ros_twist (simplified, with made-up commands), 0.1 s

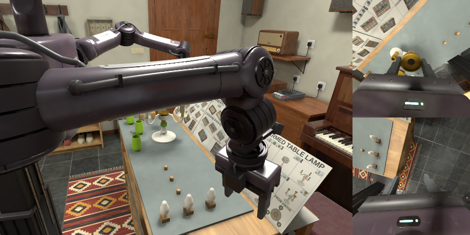R 530 -361 370, 18 11 -98, 53 -85 0, 68. L 556 424 304, 0 0 -100, -58 -82 0, 54. Base. Camera 325 -672 714, 16 90 -41, 99 -17 1

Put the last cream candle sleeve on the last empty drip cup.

right_twist: {linear: {x: 0.000, y: 0.000, z: 0.000}, angular: {x: 0.00, y: 0.00, z: 0.00}}
right_gripper: {position: 0.068}
left_twist: {linear: {x: 0.042, y: 0.182, z: 0.066}, angular: {x: 0.00, y: 0.00, z: 0.00}}
left_gripper: {position: 0.044}
cmd_vel: {linear: {x: 0.000, y: 0.000}, angular: {z: 0.00}}
